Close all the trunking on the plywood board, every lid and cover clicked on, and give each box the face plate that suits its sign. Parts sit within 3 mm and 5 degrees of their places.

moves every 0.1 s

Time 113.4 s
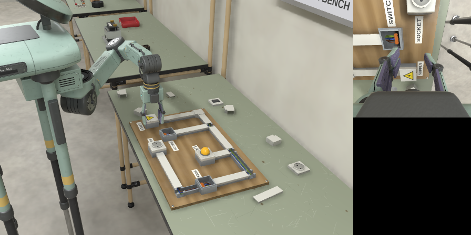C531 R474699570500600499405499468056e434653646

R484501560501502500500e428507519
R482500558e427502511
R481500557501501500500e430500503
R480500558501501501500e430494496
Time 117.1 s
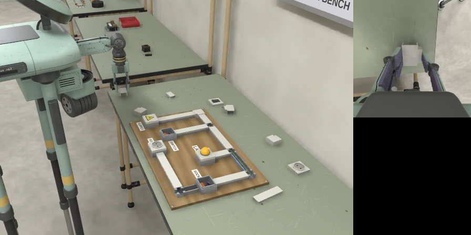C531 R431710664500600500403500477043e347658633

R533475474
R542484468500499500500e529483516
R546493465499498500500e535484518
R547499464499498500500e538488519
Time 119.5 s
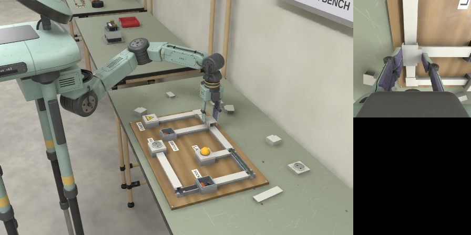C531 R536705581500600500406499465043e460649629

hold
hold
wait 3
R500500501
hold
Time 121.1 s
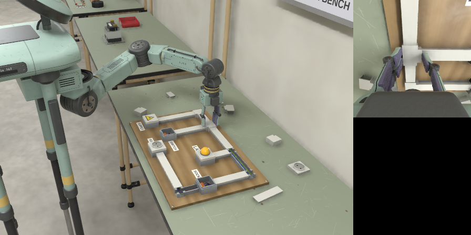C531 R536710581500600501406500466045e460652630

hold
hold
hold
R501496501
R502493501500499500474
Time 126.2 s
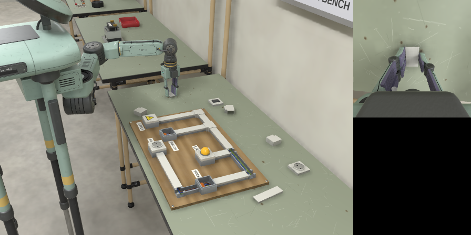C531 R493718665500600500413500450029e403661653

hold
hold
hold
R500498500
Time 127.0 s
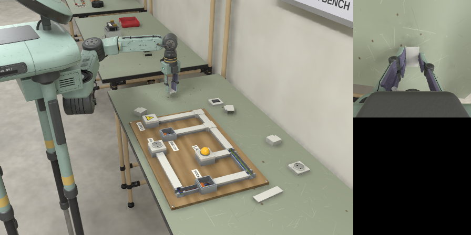C531 R493708657500600500416500445029e403656652

R506479445500488501500e506482496
R507492440499487501500e510485496
R507499438499486500500e513488496
R507500437499486500500e516489496
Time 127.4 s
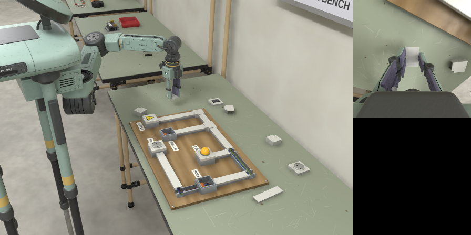C531 R496704631500600501429500429029e407649650

R507500437499486500500e521488495
R507501437499486500500e526490494
R508501436499486500500e532503497
R507500437499486500500e535503495
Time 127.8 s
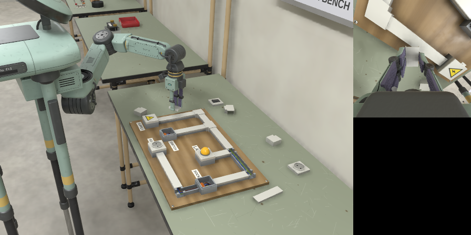C531 R499704603500600500446500416029e418645648

R507500437499486500500e539500491
R507500437499486500500e543504489
R507500436499486500500
R508500438500487500500e547501480
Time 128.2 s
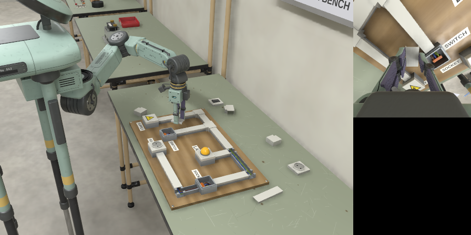C531 R502704575500600500464500407029e437645642

R507500438500487500500e549505477
R507500438499486500500e547499471
R508500438499486499500e545497466
R507500438499486499500e546505462
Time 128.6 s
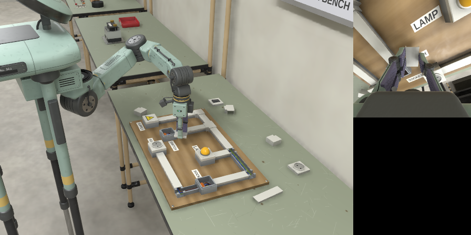C531 R504704548500600500484500401029e458645629

R507500436499486500500
R508500437499486500500
R508500438500486499500
R507500438500486499500e534507449
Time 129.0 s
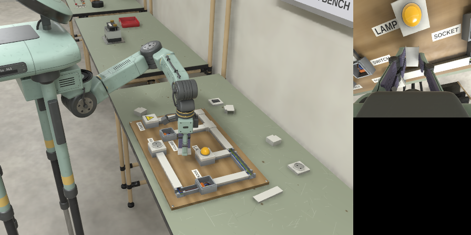C531 R507704520500600501505501400029e476644608

R507500437499486499500
R508501438499486499500
R507500439499486499500
R507500441499487499500e512498445
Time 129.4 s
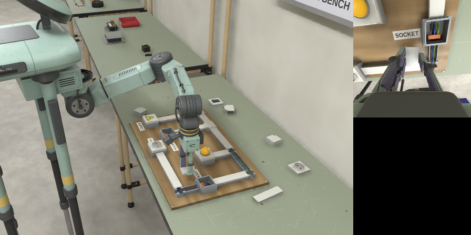C531 R510704492500600500526500403029e487647583

R506500453499490500500e507498455
R505501469499493499500
R503504486499496499500
R502506497
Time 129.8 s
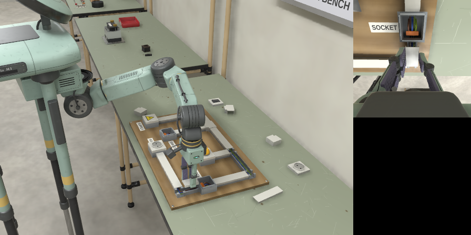C531 R511705481500600500535500406029e489647569

R501504501
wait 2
R500500500
R500501500
R500505500501500500500
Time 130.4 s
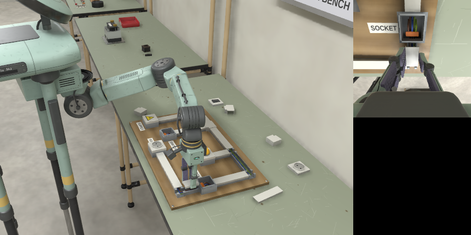C531 R511706481500600499535499406029e489648569

R500509500
R501508500
R502505501
R502503501
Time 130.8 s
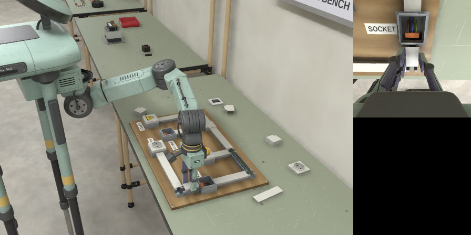C531 R512709481500600500535500406029e490649569

R501504501
R500506500
R500507500
R500509500
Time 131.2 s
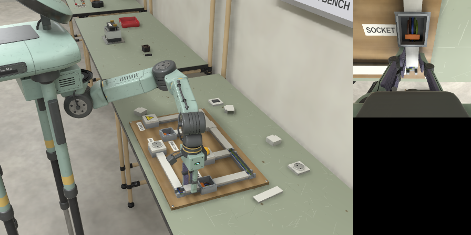C531 R512712481500600500535500406029e490650569

R500511500
R500514500e501503499
R500517500
hold
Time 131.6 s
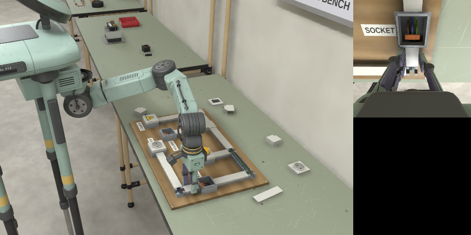C531 R512712481501600500535500406029e490650569

R500514500
R500507500
R500500500
R500498500
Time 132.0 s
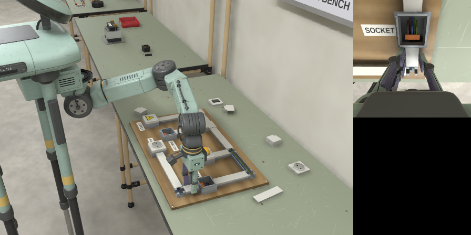C531 R512712481500600500534500406029e490650569

hold
hold
R500498500501500501510
hold
hold
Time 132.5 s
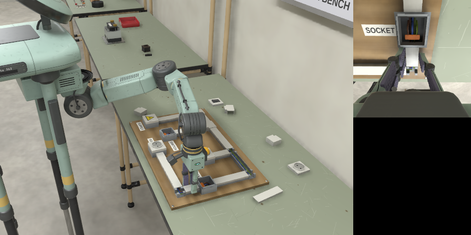C531 R512712481500600500534500406033e490650569

R500500500500500500500
hold
hold
R500495501
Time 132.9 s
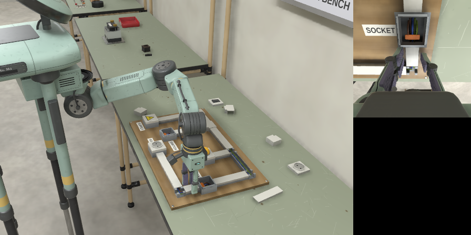C531 R512712481500600500534500406039e490650569

R500485502
R503474512e495487510
R506467529e491482524
R509471544500500500531e489485537
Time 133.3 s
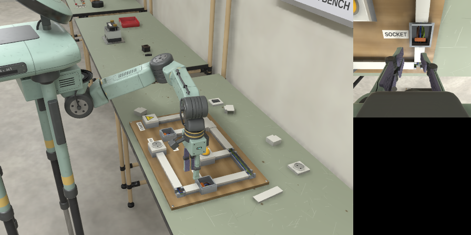C531 R513701487500600500534500406039e488645574

R511484553e489493544
R513495557e487498547
R514499561
R513500560
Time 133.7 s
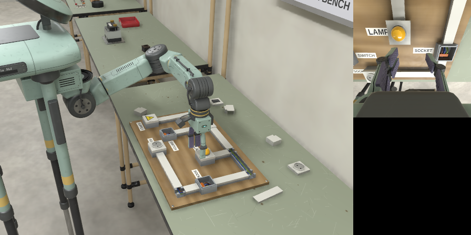C531 R520697516500600500534500406067e482644595

R513500558
R513501560e479503540
R513500559e478502536
R513500560e478504533
